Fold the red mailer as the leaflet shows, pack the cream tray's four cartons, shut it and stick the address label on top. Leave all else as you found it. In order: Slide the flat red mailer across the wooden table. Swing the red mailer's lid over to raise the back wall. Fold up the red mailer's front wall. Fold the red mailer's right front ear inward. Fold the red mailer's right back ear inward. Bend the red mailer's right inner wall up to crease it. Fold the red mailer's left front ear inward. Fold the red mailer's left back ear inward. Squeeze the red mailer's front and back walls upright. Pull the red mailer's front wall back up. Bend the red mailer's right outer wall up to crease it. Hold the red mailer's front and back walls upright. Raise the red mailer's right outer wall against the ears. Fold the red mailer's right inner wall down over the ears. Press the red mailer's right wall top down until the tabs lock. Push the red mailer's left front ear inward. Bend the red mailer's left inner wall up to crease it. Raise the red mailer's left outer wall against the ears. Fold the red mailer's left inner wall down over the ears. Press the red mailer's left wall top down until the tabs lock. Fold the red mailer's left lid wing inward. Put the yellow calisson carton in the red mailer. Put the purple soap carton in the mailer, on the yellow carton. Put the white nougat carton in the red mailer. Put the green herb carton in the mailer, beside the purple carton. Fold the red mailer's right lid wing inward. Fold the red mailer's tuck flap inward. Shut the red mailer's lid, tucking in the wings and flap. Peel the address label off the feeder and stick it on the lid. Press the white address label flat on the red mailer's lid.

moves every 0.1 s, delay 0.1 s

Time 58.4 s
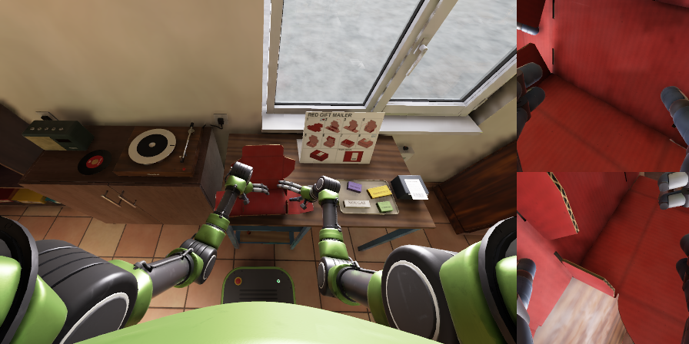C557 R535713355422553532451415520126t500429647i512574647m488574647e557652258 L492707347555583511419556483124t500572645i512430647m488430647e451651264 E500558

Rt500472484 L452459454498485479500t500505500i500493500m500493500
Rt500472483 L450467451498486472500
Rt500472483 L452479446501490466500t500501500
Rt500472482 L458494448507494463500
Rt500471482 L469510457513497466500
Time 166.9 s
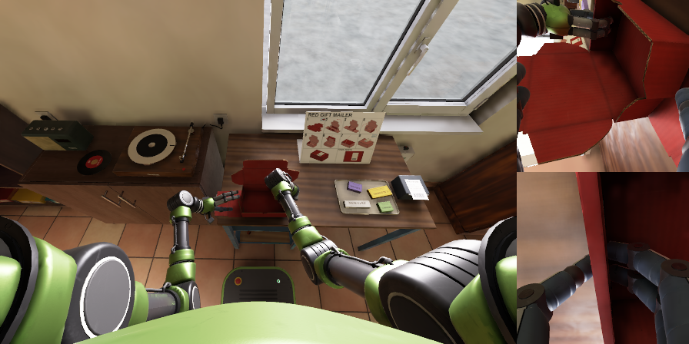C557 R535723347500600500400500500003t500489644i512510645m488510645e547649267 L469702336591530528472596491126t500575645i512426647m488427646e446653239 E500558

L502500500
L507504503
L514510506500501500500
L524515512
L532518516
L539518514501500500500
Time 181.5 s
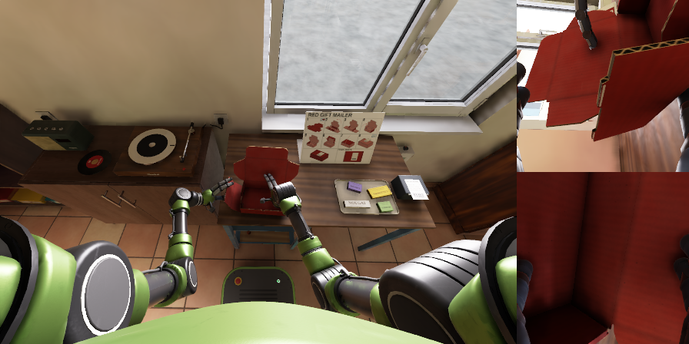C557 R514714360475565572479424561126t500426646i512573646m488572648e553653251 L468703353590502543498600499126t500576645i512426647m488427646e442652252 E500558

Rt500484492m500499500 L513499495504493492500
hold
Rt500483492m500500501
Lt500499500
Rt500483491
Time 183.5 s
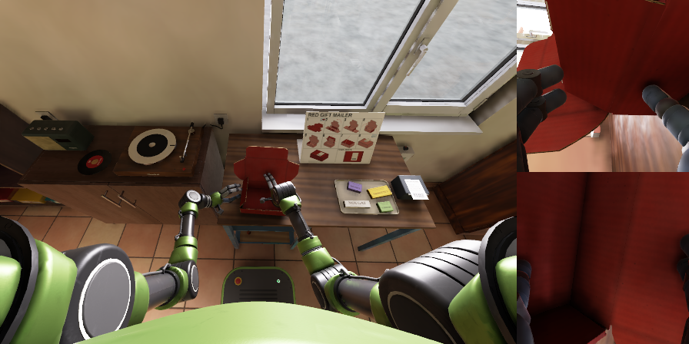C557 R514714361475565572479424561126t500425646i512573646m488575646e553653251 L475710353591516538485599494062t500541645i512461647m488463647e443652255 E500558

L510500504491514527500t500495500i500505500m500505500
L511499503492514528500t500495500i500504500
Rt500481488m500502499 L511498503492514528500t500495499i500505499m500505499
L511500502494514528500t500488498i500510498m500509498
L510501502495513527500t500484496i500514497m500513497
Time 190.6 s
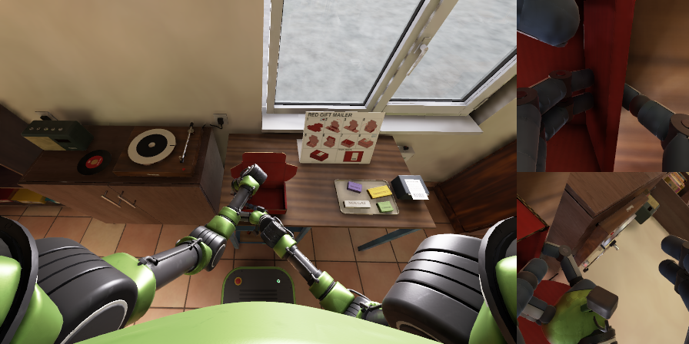C557 R476700328417531546446437445100t500441646i512558646m488558646e568651229 L478722352500600500400500507014t500517644i512485645m488487645e460646275 E500558

L499501499500500498500
L498500499500500495500
L498499499500500492500
L497499499500500491500
L498498499500500490500
L498498499500500490500t500480490i500517493m500517492
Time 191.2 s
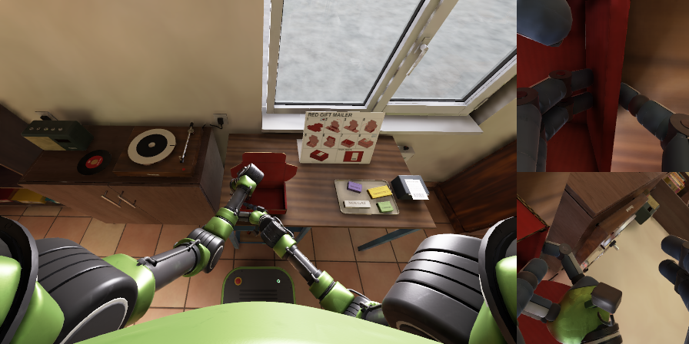C557 R476700328417531546446437445100t500441646i512558646m488558646e568651229 L478722352509600500401509507014t500516644i512485646m488486646e457647273 E500558

L498497499500500490500t500486494i500513495m500513494
L498497500500501491500m500514494
hold
L499498499500500496500
hold
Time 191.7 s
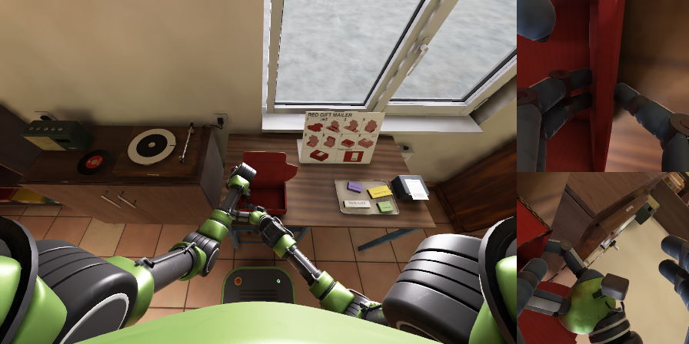C557 R476700328417531546446437445100t500441646i512558646m488558646e568651229 L478721352519598499402519507014t500516644i512484646m488485646e455648271 E500558

hold
hold
R504499498 Lt500490497i500511496m500511496
R508499497 L500499500500500501500t500497499i500504499m500504499
R511500497 L501500500500500505500t500501500i500499500m500499500
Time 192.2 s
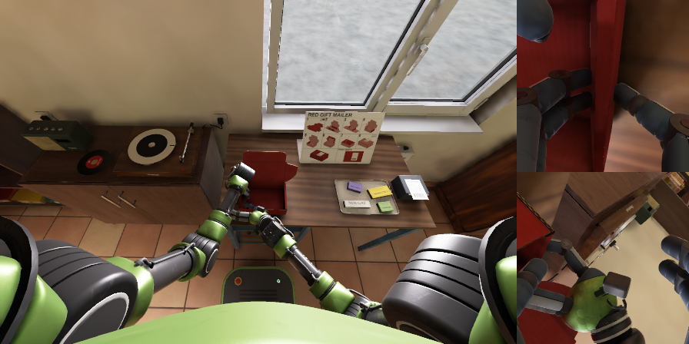C557 R477700328417531546446437445100t500441646i512558646m488558646e568650228 L478721352520598499402520507015t500516644i512484646m488485646e455648271 E500558

R511500497 L502501499501500510500t500502500i500498500m500498500
R508499498 L504502498501499517500t500503500i500497500m500497500
R505499498 L506503498501498522500i500497500
L506504499501498526500m500499499
L506505499501498528500i500499499m500499499
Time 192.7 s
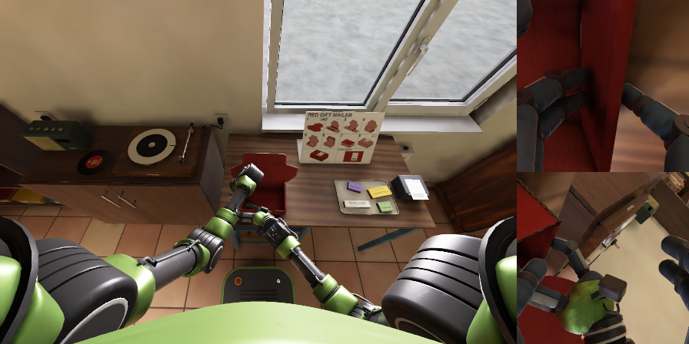C557 R480700327417531546446437445100t500441646i512558646m488558646e569650227 L479722352495600500400495505024t500521644i512479647m488481646e460646276 E500558

L505504499501499525500
R500500499 L504502499501499521500t500499499
L502501498501499513500t500498499
Lm500501500
Lt500497499
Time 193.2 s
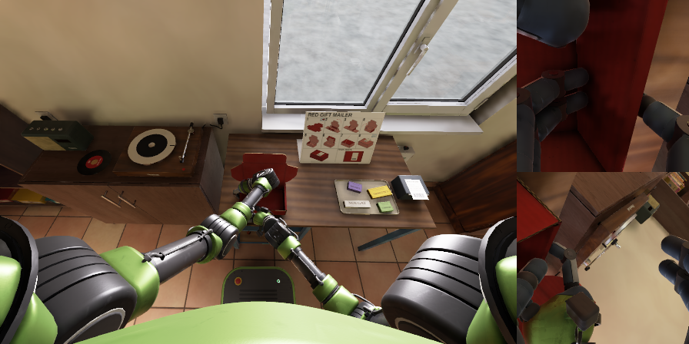C557 R480700327417531546446437445100t500441646i512558646m488558646e569650226 L479723352474596501404474503026t500522644i512479646m488480646e469640283 E500558

L499499499500500501500i500500501
Lt500496499
Li500501501
Lt500499500
Lt500494499i500507498m500506499
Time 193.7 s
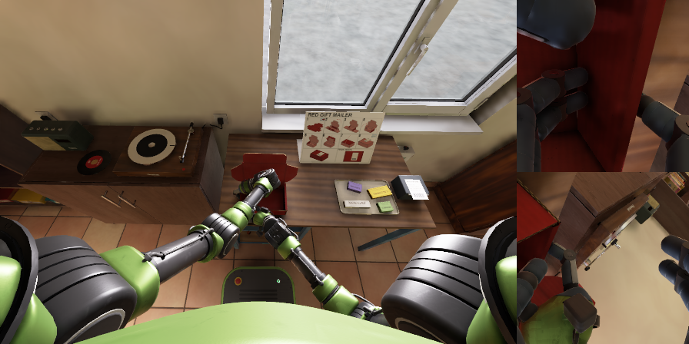C557 R480700327417531546446437445100t500441646i512558646m488558646e569650226 L479723352473596501404473503024t500521644i512480647m488480646e469640283 E500558

Lt500487496i500512496m500512497
Lt500484494i500514495m500513496
Lt500483493i500514495m500514495
Lt500483494
hold
L499500499
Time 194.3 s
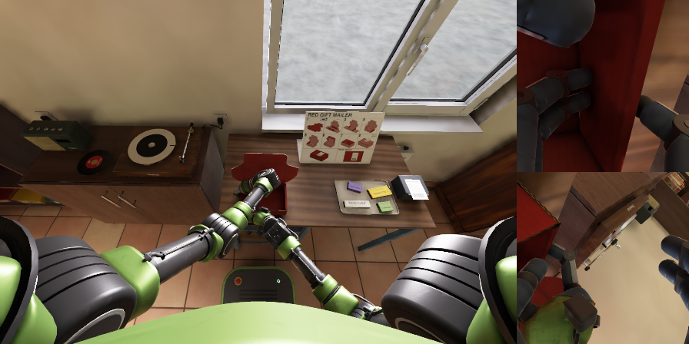C557 R480700327417531546446437445100t500441646i512558646m488558646e569650226 L479723352473596501404473503018t500518643i512483645m488483645e469640283 E500558

L498500499
L497499499i500513496m500513496
L497499499
L496498499500500501500
Lt500488496i500512496m500512496
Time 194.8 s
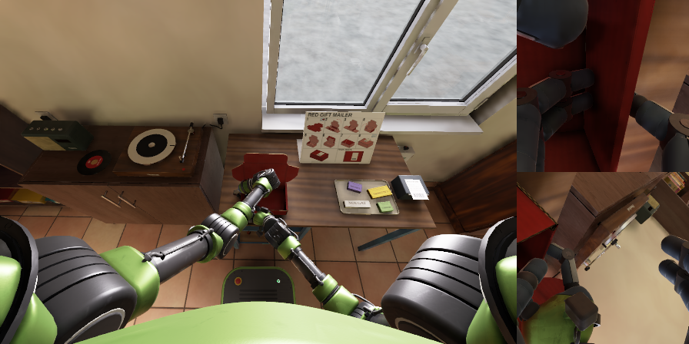C557 R480700327417531546446437445100t500441646i512558646m488558646e569650226 L479723352473596501404473503011t500514642i512486645m488486645e469640283 E500558

L497499499
Lt500489496i500511496m500512496
Lt500489496i500511496
Lm500511496
Lt500488495m500511496
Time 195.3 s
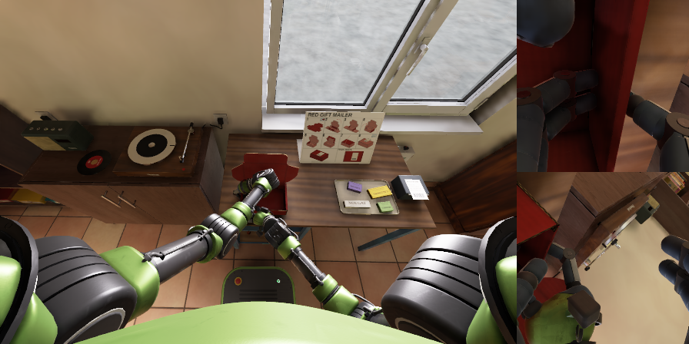C557 R480700327417531546446437445100t500441646i512558646m488558646e569650226 L478723352472596501404472503006t500512643i512489645m488489645e469641283 E500558

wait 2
L499499499500500496500t500491496i500509497m500509496
L499499499500500492500t500493498i500507498m500508498
L498499499499500486500t500494498i500505498m500506498
R498499499 L498498500499500483500t500496499i500505498
R493500500500499500500 L497498500499500482500i500504499m500505498
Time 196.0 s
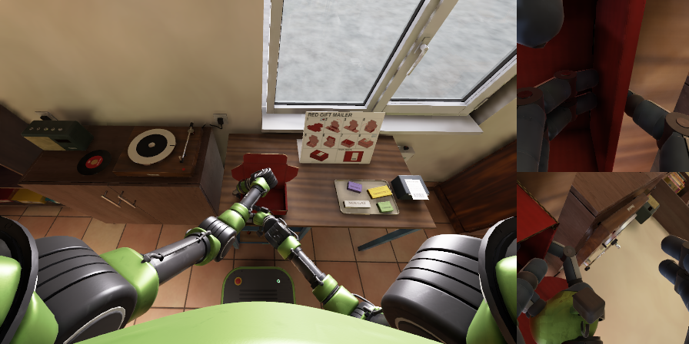C557 R480700327417531546446437445100t500441646i512558646m488558646e569650226 L478723352481598500402481504006t500512643i512489645m488489646e464643279 E500558

R486500501 L498498500500500484500t500496499
R480500502500498500500 Lt500497499
R477500502500497500500
R480502502
R486506501 L500499499500500499500t500497500
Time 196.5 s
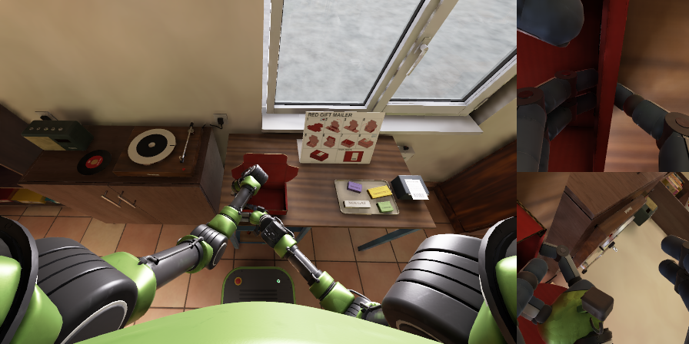C557 R474700328416531544447437443100t500441646i512558646m488558646e567651231 L478723352497600500400497503006t500512643i512489646m488489645e461645276 E500558

R493508500
R498509500
R502509500
R503509500 Lt500496499
R503511499
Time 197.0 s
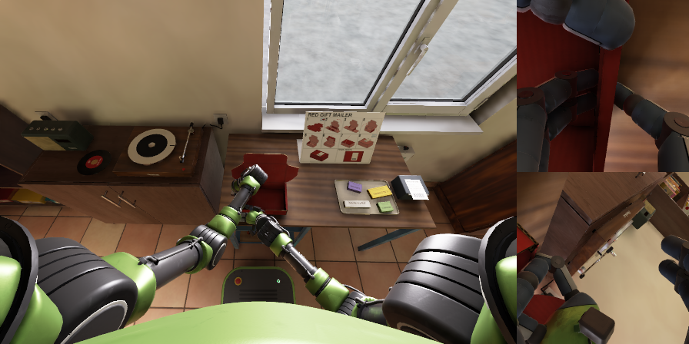C557 R472703329415531544448437443097t500444646i512558646m488558646e566651232 L478723352498600500400498503006t500512644i512489646m488489645e460645276 E500558

R503513499 Lm500505499
R504514499t500494499
R504515498t500491499 Lt500494498i500504499
R503514497t500488498 Lt500493497i500505498m500506497
R502513497t500485498 Lt500494498i500504499m500505498
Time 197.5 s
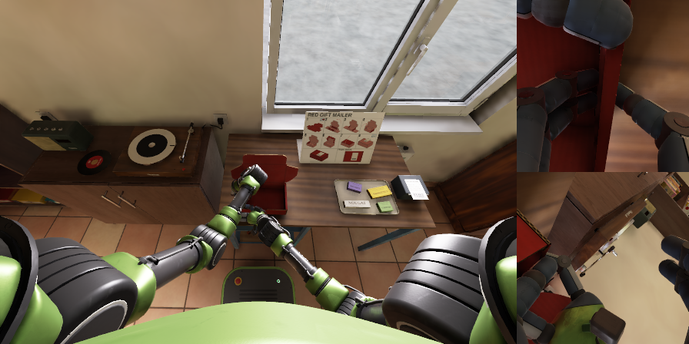C557 R473705330415529545448438441090t500451646i512558646m488558646e565651233 L478723352498600500400498503006t500512644i512489646m488490646e460645277 E500558

Rt500482497 Lt500493497i500505498m500506497
Rt500480497 Lt500492497i500506498m500507497
Rt500477496
Rt500475496
Rt500473495
Rt500472494
Rt500470493
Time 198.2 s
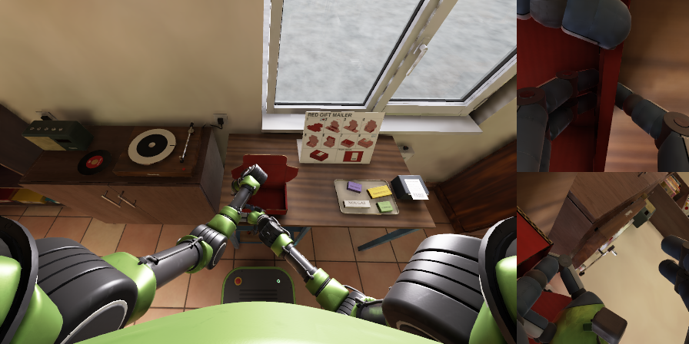C557 R473704330415529545448439441091t500449646i512558646m488558646e565651233 L478723353498600500400498503005t500512644i512489646m488490646e460645277 E500558

Rt500469492
Rt500467492
Rt500466491
R501513498495500500500t500465490
Rt500464489
Rt500465489i500499500m500499500
R500510499t500457485i500507500m500507500 Lt500496499i500503499m500504499
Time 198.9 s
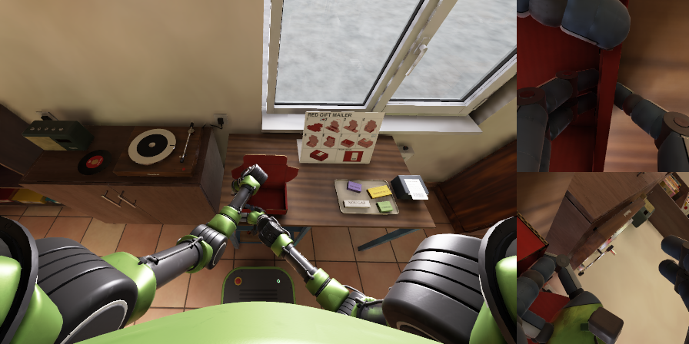C557 R473704330415529545448438441094t500447646i512558646m488558646e566651233 L478723353498600500400498504005t500512644i512489646m488490646e460645277 E500558

R498503498t500450481i500516500m500516500 Lt500501500i500499500m500499500
R498496498t500453482i500515500m500515500 Lt500502500i500498500m500498500
R500490498t500466486i500510500 Lt500503500i500497500m500497500
R506477498t500505504 Lt500504500i500496500m500496500
R520480493t500520513 Lt500509500i500490500m500490500
